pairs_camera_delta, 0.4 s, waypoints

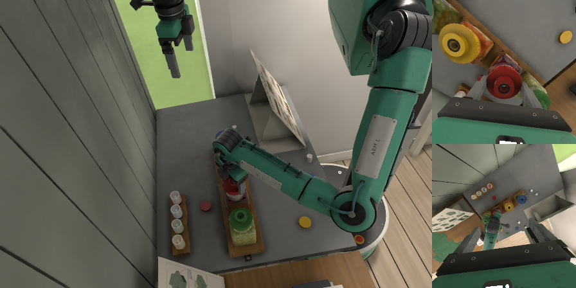R -87 -222 802, 12 65 75, 22 -76 61, 110. L 61 136 1054, 13 65 75, 60 55 -58, 73. Base. Camera 1062, -13 -65 -75

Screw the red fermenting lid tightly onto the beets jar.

R: position x=+0 y=+0 z=+0 | L: position x=+2 y=+10 z=+11 rotation rx=+0.0 ry=-0.1 rz=+0.0 grip=-13 | base forward=-1 left=+0 turn_left=+0.1
